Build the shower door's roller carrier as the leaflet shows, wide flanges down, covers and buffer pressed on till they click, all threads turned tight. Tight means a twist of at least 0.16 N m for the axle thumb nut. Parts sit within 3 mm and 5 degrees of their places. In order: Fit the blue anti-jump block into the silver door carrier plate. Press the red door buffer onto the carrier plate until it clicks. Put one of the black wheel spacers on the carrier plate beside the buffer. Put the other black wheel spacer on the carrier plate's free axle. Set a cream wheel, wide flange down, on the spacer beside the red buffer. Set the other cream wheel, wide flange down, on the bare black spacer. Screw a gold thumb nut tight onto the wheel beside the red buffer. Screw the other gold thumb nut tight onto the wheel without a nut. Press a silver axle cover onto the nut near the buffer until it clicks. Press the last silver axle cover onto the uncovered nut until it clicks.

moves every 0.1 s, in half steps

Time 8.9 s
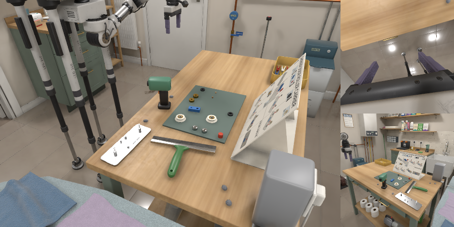C536 R499599584500600500451500413110e444569649

hold
B503499500
B511496500
B523491500
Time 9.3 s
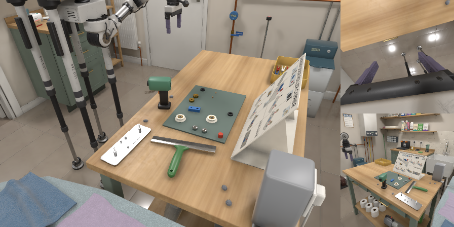C536 R500598582500600500451499413110e445569648

B535487500
B546484500
B553481500
B559478500
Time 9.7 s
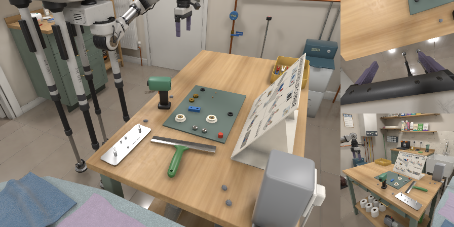C536 R514599566500600500451499413110e457569634

B562477500
B564477500
B562477500
B558479500
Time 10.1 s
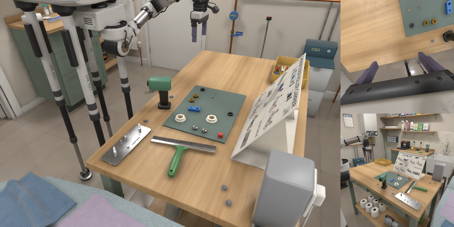C536 R533599545499600500451500413110e476569612

B552481500
B545484500
B536487500
B525491500
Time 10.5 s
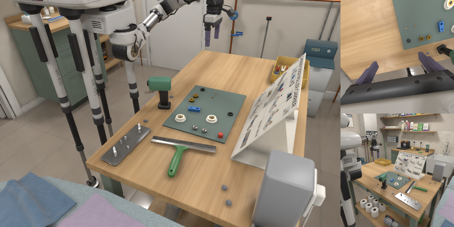C536 R545599530499600500451500413110e489569597

B513495500
hold
hold
hold
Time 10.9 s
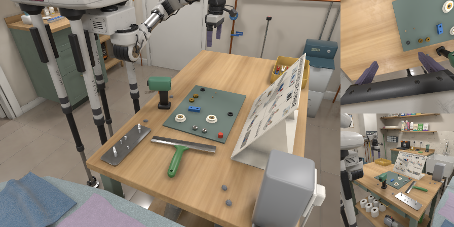C536 R546599529500600500451500413110e491569594

hold
hold
hold
hold
R500494500
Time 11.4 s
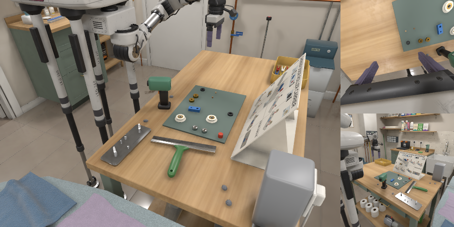C536 R546599529500600500451500413110e491569594

R500480500e500482500
R500464500e500464500
R500452500e500452500
R500448500e501452499
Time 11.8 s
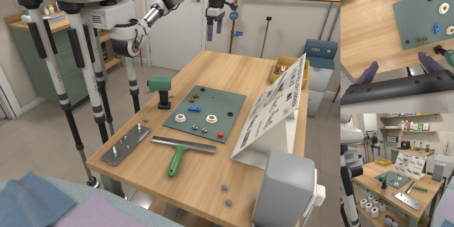C536 R546591529500600500451500413110e491563594

R500450500e500452500
R500462500e499456501
R500478500e500472503
Re501490501
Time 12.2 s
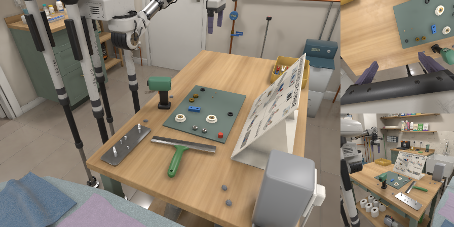C536 R546584529500600500451500413110e491554594

hold
hold
hold
hold
E498510
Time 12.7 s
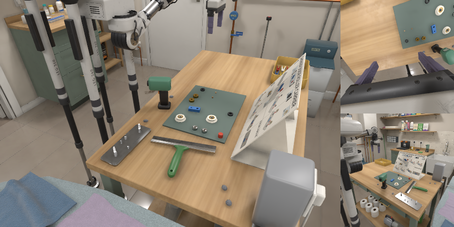C536 R546584529500600500451500413110e491554594

E492535
E485565
E480586
E481586
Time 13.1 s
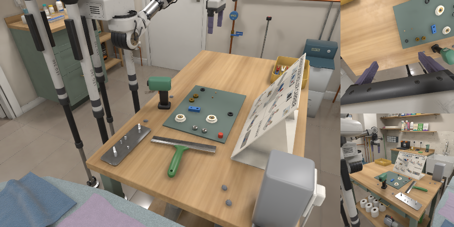C536 R546584529500600500451500413110e491554594

E486562
hold
hold
hold
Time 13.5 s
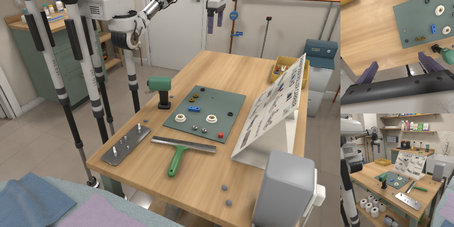C536 R546584529500600500451500413110e491554594

hold
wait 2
R496508492500494500460
R491520482500486500460
R483536463500472500460
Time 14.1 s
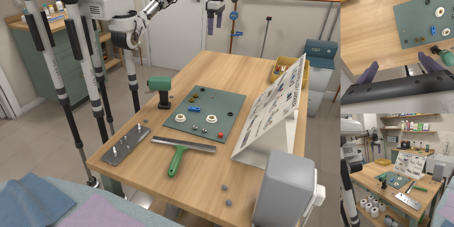C536 R545586527500600500455500411102e492554594

R476552447500460500463
R469566434500448500500
R465574426500442500500
R463578422498440499500e534510476
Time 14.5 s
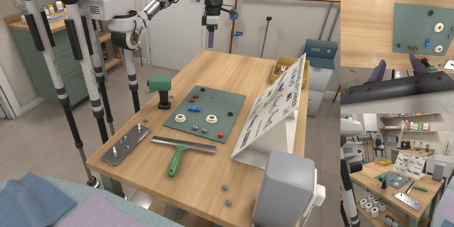C536 R539599514500600500488500401065e495552591

R463578422498438499500e545522472
R463580422497438500500e555538467
R463578422499438502500e555530460
R463578422498438499500e550512450
